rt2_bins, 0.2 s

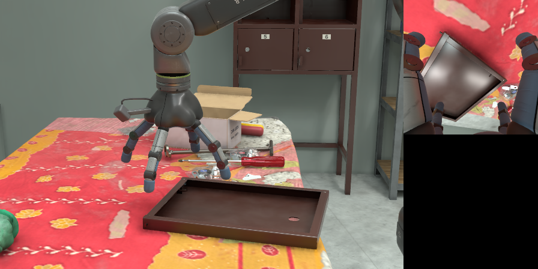R 547 -65 86, 2 -8 -100, -31 -95 7, 150, tips 0 -99 138, 99 0 139, 0 99 139, -99 0 139. Camera 420 976 431, 7 -96 -26, -100 -7 0

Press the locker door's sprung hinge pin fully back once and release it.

0 130 129 117 134 130 139 0 128 128 128 128 128 128 128 128 128 128 128 128
